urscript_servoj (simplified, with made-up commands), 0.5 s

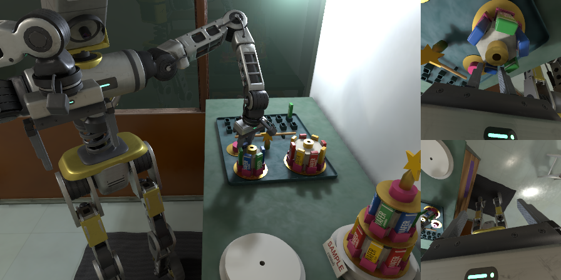R joints 126 32 -96 99 -58 98 -113, 389 -108 1220, 0 0 -100, 0 -100 0, 110. L joints 2 107 -38 119 -86 65 20, 220 446 917, -27 2 -96, -1 -100 -2, 35. Torso joints 471. Base. Camera 887 -159 1525, -69 47 -55, 57 82 -2
right: servoj([2.1989, 0.5595, -1.6805, 1.7238, -1.0100, 1.7138, -1.9650])
right: rq_move(0)
left: servoj([0.0355, 1.8711, -0.6658, 2.0793, -1.4982, 1.1429, 0.3537])
left: rq_move(175)
set_torso([0.471])
set_base([0.000, 0.000, 0.0000])

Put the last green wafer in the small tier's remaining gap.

right: servoj([2.1990, 0.5607, -1.6804, 1.7251, -1.0100, 1.7136, -1.9650])
left: servoj([0.0622, 1.9162, -0.6714, 2.0964, -1.4548, 1.1469, 0.3349])
set_base([0.000, 0.000, 0.0001])
